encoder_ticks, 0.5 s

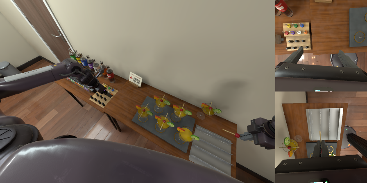R joints 65 95 -77 110 -78 -2 28, 347 -470 287, 1 0 -100, -98 22 -1, 3. L joints 64 76 -81 106 -58 -10 89, 473 342 243, 27 -13 -96, -43 -90 0, 110. Torso joints 941. Base. Camera 125 16 822, 57 14 -81, 23 -97 0
2792,3126,1175,3296,1158,2023,2363,3,2772,2918,1132,3252,1384,1931,3064,110,941,0,0,2048

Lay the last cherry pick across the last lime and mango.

2861,2990,1120,3426,1112,1969,2194,4,2770,2917,1130,3250,1388,1930,3062,110,944,0,0,2048
